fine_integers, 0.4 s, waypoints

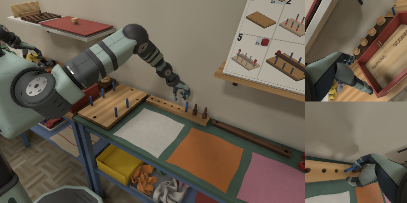R 628 -355 111, 2 0 -100, 77 -64 1, 30, tips 12 18 105, 20 60 105, 5 61 105, -8 34 55. L 361 422 208, 0 0 -100, -100 0 0, 81, tips 13 10 103, 18 -89 104, 3 -89 105, -11 -90 102. Base. Camera -165 -699 694, 69 44 -58, 55 -84 2
62847,-35534,11111,28402,13307,261,3026,1203,1768,10480,2000,6034,10528,491,6075,10536,-837,3351,5501,36090,42226,20824,22194,-22203,-3,8060,1260,1028,10332,1776,-8898,10428,335,-8947,10526,-1057,-9014,10208,0,0,0

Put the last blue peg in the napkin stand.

64740,-38903,8821,29043,11888,9,3066,1216,1769,10484,2004,6040,10526,488,6136,10466,-839,3426,5433,36092,42226,20822,22190,-22198,-12,8060,1259,1027,10332,1776,-8897,10428,335,-8946,10526,-1057,-9014,10208,-1,-1,0
